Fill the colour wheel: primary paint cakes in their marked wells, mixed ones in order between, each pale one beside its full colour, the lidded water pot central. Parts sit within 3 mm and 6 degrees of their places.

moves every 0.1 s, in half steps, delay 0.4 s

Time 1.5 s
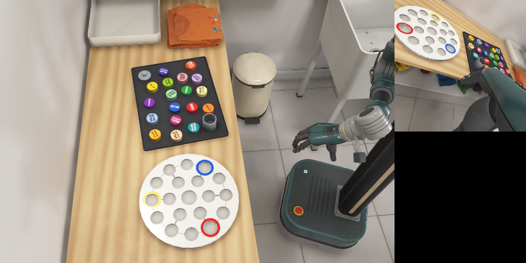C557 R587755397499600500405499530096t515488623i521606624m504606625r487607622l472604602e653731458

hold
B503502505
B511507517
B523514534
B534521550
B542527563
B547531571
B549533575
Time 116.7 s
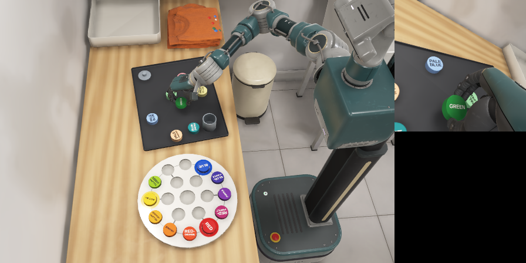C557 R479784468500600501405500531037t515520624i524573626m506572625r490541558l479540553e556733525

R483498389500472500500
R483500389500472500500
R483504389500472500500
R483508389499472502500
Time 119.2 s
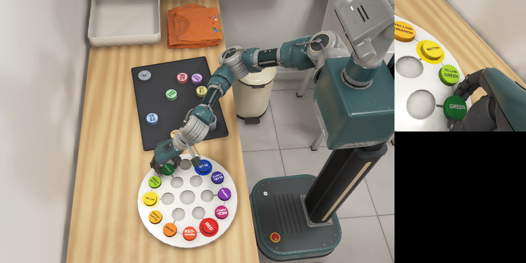C557 R469798407500600501402500478037t514520624i524572626m506572625r490542556l478541551e531750488

R503500499500502500500t500499500i500501500m500501500
Rt500499500i500502500m500502500
R501496498500500500500t500498500i500503500m500503500
R501488498t500497500i500503500m500503500
R503470499500498500500t500496500i500504500m500504500
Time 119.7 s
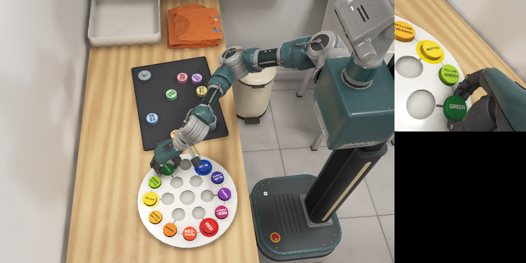C557 R469798407500600501402500478039t514519624i524573626m506573625r490542556l478541551e532750488

R504456505500496500500t501498500r500498503l500499501
R515448522500486500500m500502500r500498506l501498506e500468537
R523450543500476500500
R532458560500468500500l500499502
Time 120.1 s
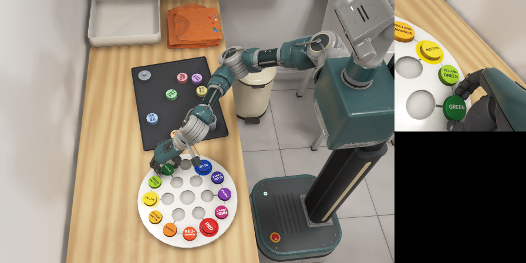C557 R469796407500600501402500479045t514516624i524576626m506576625r490542556l478541551e531750488

R535470564500464500500r500500502l500500502
R537480565500462500500r500500502
R537486565501462498500
R536492567501462498500r500500502l500500502
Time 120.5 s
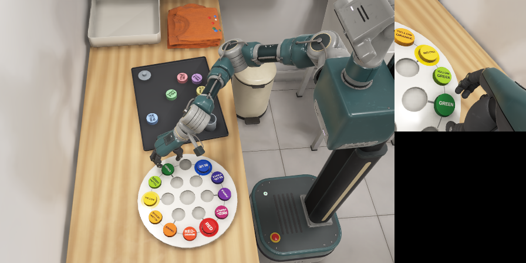C557 R472787413500600500405500468049t515515624i524579625m506579625r490540562l479539557e533743499

R536494567500462500500r500500502
R536500567500464500500l501500501
R536504567500464500500
R537510565500462500500
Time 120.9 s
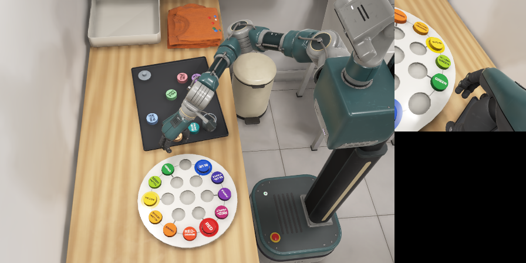C557 R479783427500600501417500444049t515515624i524579625m506579625r490540564l478539558e542736514

R535516564500462500500
R530524556501468498500
R524530546501474498500
R516530528500484500500
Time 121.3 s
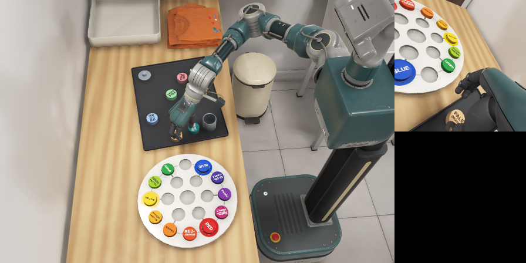C557 R486783441500600500434500425049t515515624i524579625m506579625r490540566l479539560e553728526

R509526512500492500500
R504514500
hold
hold
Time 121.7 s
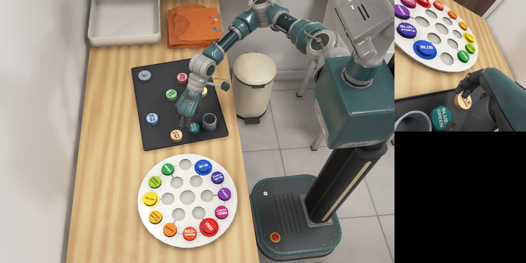C557 R491788451500600500451500413049t515515624i524579625m506579625r490540566l479539560e559725530

hold
hold
R504516498
R504532498
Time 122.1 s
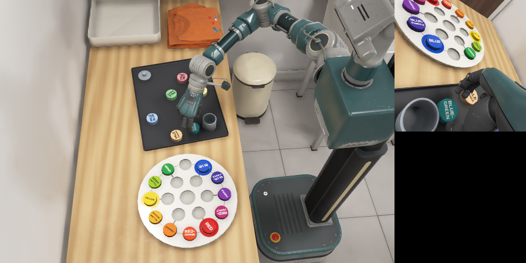C557 R492791452500600500453500412049t515515624i524579625m506579625r490540566l479539560e559726530

R504538498
R501528498
R503516499
hold
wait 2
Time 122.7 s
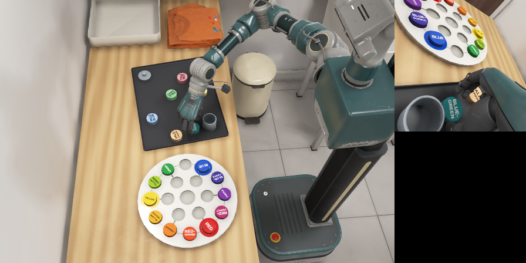C557 R492797452500600500453500412049t515515624i524579625m506579625r490540566l479539560e559728529

R501500498t500505500i500495500m500495500
hold
R502502497t500505500i500495500m500495500
Rt500504500i500495500m500495500
R503502499t500499500i500499500m500495500
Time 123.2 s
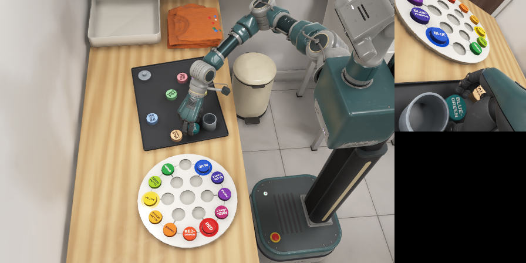C557 R492798452500600500453500412048t515515624i524579625m506578625r490540566l479539560e559729529

R503500499t500502500i500498500m500499500
R503486499t501509499i499496499m500497499r500501498l500500498
R502466497t501515498i499494499m500496498r500500497
R498446483t501515497i499493498m500494497r500500497l501500497
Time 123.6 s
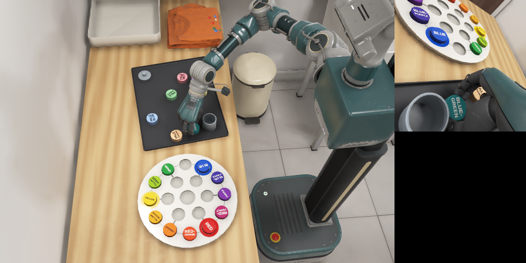C557 R492798452500600500453500412040t515518624i524573626m506572626r490540566l479539560e559729529

R496440463502502501500t501516497i499491498m500493498r500500497
R490444437502506501500t501515497r500500497l501500498e463500481
R486454416500510500500r500500497l500500498e447508467
R482468402500512500500r500500497l500500498
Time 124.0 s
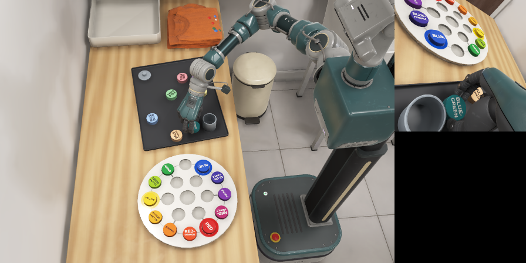C557 R492793451500600500453500412037t515520624i524573625m506572625r490540563l479539557e559727529

R483482398500512500500
R485496397500510500500r500501497l500501498
R485506401500510500500
R488520417500510500500
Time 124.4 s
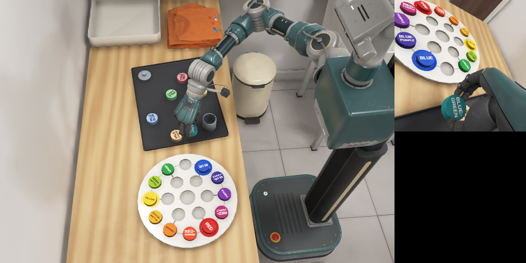C557 R489784437500600501448501415037t515520624i524573625m506572625r490540560l479539555e549729523

R489530438499508502500r500501499l500501498
R497532466
R500526484
Rr499501499
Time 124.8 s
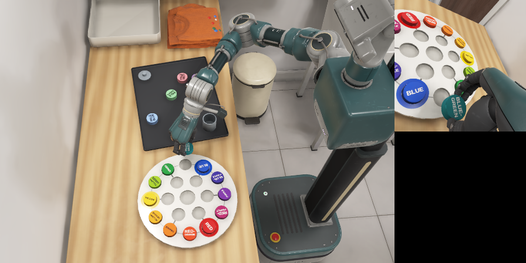C557 R485785417501600501442501419037t515520624i524573625m506572625r490541557l479540553e538736510

hold
hold
R502514501
R500528500
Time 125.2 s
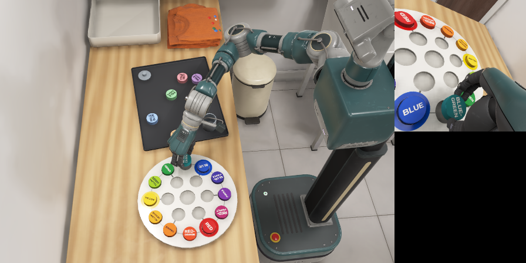C557 R485790413500600501440501420037t515520624i524573625m506572625r490542556l478541551e537740506

R502534501
R501524498
R503518499
R502514497
R501508498
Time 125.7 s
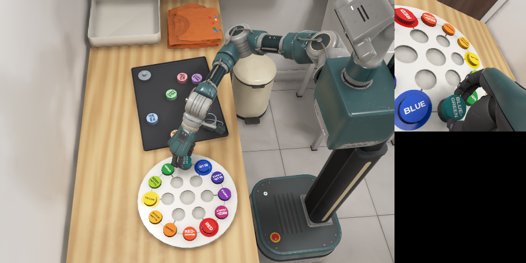C557 R484794413500600501440500420037t515520624i524573625m506572625r490542556l478541551e537742506

hold
R503500499
hold
hold
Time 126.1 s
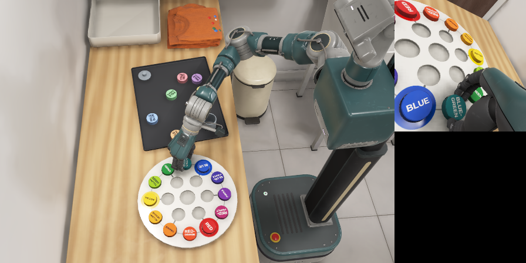C557 R484798413500600501440500420037t515520624i524573625m506572625r490542556l478541551e538743505

hold
Rt501511498i500494499m500495498r500501500
R501500498500502500500t500504500i500498500m500498500
Rt500499500i500501500m500501500r500499500
Rt500499500m500501500r500499500
R503494499t500498500i500502500m500502500
R503486499t500498500i500503500m500503500
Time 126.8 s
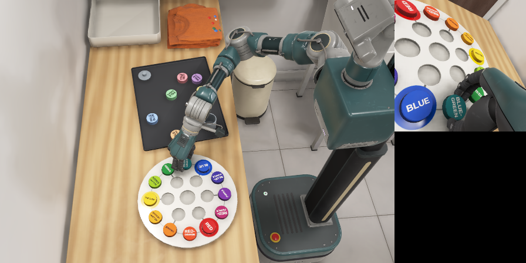C557 R484798413500600501440501420038t515519624i524573625m507572625r490543556l478541551e538743505

R500470500t500496500i500504500m500504500
R497458505t500498500m500505500r500499502l500499501
R482450527500510500500m500503500r500498503l501498505
R467450553500520500500r500499506l500499504
R450456575500528500500e512466535
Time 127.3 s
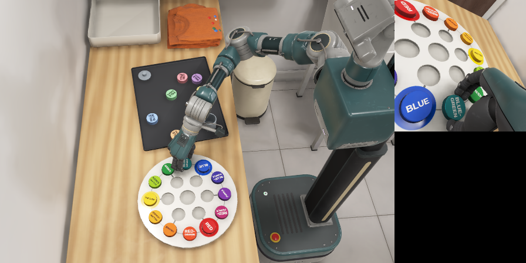C557 R484796413500600501440501420044t515517624i524576625m507575625r490542556l478541551e538742506

R444468585500530500500r500500503l500500502e514464536
R441480591502534501500r500500502
R441488591502534501500r500500502l501500502
R440494592500534500500r500500502
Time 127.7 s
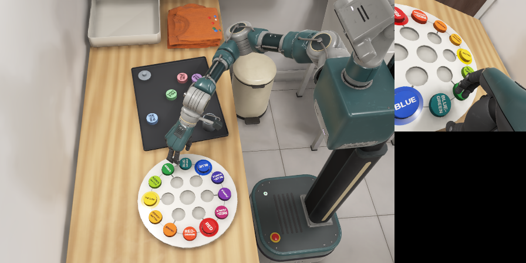C557 R480787420500600500433500426048t515515624i524578625m507579625r490540561l478540555e539737511

R440500592500534500500r500500502l500500502
R440508592500534500500r500500502l500500502
R442516589502532501500
R452524576502528501500
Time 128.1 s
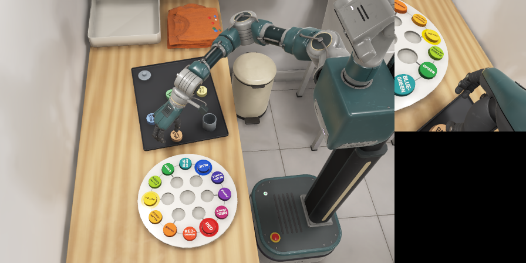C557 R467783439500600501418500443048t515515624i524578625m507579625r490540564l478540557e542732516

R463530557502522501500l501499501
R479528532502514501500
R492522514
R501512503
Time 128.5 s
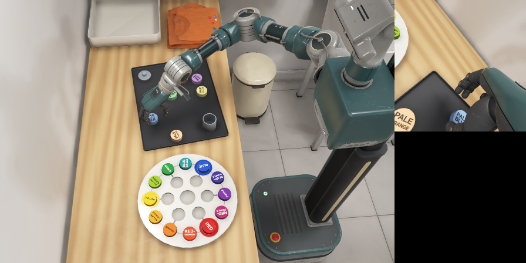C557 R455785457501600500407501463048t515515624i524578625m507579625r490540566l478540559e544732518

R503506499
hold
hold
hold
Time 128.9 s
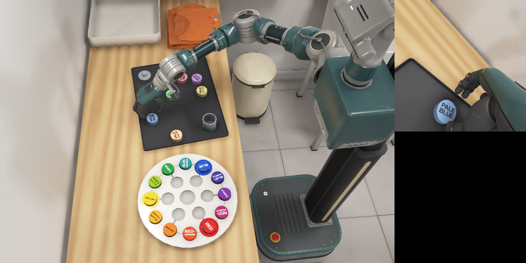C557 R451790464500600501404501471048t515515624i524578625m507579625r490540566l479539560e544734517

R502516497
R504532498
R504538498
R503526499
R504514498
